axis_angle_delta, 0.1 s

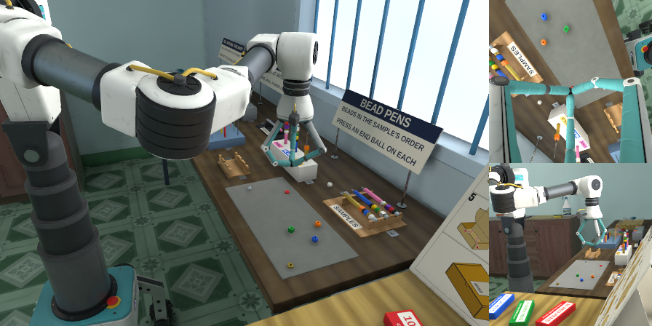R 608 -177 89, 0 0 -100, -62 79 -1, 6, tips 0 -9 166, 8 5 167, -9 5 167. Base. Camera 332 -883 506, 19 87 -46, 98 -22 0

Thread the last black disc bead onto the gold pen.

position: 3.6 5.2 2.6; rotation: 0.05 -0.99 0.14 0.3; gripper: 0.0; thumb: 0.0 1.0 -0.6; index: -1.3 -0.8 -0.9; middle: 1.3 -0.8 -0.9
base: 0.0 0.0 0.0
